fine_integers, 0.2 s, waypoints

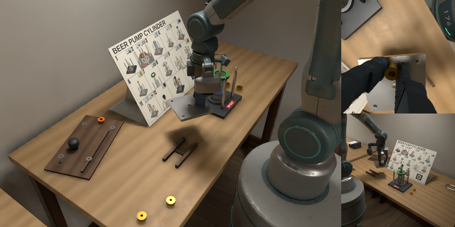R 371 -17 142, 0 1 -100, -69 73 1, 19. Base. Camera -65 611 695, 52 -58 -62, -75 -66 0
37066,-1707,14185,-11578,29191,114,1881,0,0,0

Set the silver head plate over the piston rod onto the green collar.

38354,-5602,18381,-7555,30565,68,908,-3,4,0
